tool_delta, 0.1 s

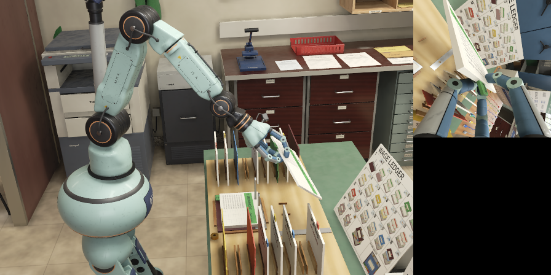R 197 741 1360, 71 68 -19, 27 -51 -82, 1, tips 0 -5 145, 11 8 145, -6 3 141. Base. Camera 1058, -2 44 90, 100 5 0

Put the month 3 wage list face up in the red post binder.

R491463502490514507511t500519487i476484481m517491487 B500500500
